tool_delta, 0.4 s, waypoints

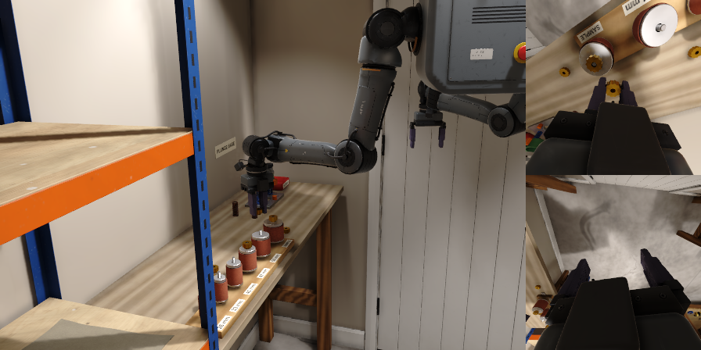R 603 412 1785, 0 100 0, 100 0 -10, 94. L -35 538 1468, 0 100 0, -86 0 -52, 27. Base. Camera 668, -1 27 96, 100 4 0

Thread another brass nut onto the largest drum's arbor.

R500500500500500500500 L550527487501501404488 B500500500
